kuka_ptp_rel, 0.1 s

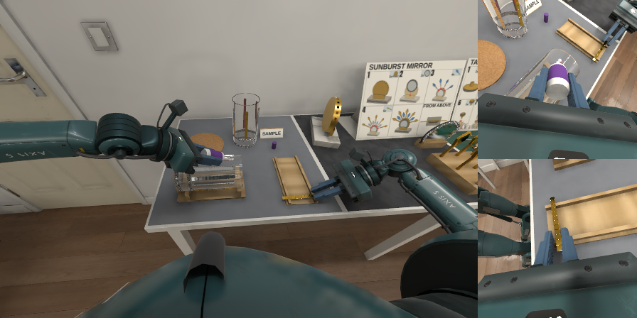R joints -7 55 6 105 -71 83 -78, 359 -285 31, 7 81 -58, 100 -7 1, 14. L joints 101 46 -107 123 -105 29 21, 433 10 154, 31 -70 -64, -91 -41 0, 31. Torso joints 334. Base. Head -8 45. Camera 109 -12 464, 70 -10 -71, -14 -99 0

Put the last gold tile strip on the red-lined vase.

R: PTP_REL {A1 -0.12, A2 -0.03, A3 0.09, A4 -0.03, A5 0.03, A6 -0.06, A7 -0.01}
R: GRIP(12.2)
L: PTP_REL {A1 0.20, A2 1.76, A3 -0.20, A4 0.21, A5 2.31, A6 -0.08, A7 -3.07}
L: GRIP(25.6)
